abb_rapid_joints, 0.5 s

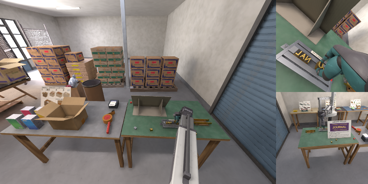R joints 42 89 97 14 -61 -28, 568 -402 62, -9 3 -100, 95 -31 -9, 4, tips 15 30 122, 15 65 122, 7 33 70, -7 28 64, -17 31 57. Torso joints 582. Base. Camera 41 145 786, 83 -23 -51, -27 -96 0
MoveAbsJ [42.3,89.0,96.6,14.4,-60.5,-28.0], vmax, fine, tool0;
g_MoveTo 3.7;
Set_thumb [14.9,30.4,121.9];
Set_index [15.3,65.4,122.5];
Set_middle [7.0,32.8,70.1];
Set_ring [-7.5,28.3,64.1];
Set_little [-16.7,30.7,56.7];
Set_torso [581.9];
Set_base [0.0,0.0,0.0];

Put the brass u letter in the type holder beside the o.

MoveAbsJ [42.2,88.4,99.3,14.4,-59.9,-28.1], vmax, fine, tool0;
g_MoveTo 0.0;
Set_thumb [16.1,46.7,116.0];
Set_index [17.3,49.9,118.6];
Set_middle [7.0,33.0,69.8];
Set_ring [-7.7,28.4,62.3];
Set_little [-16.2,30.7,57.6];
Set_base [0.1,0.2,0.0];
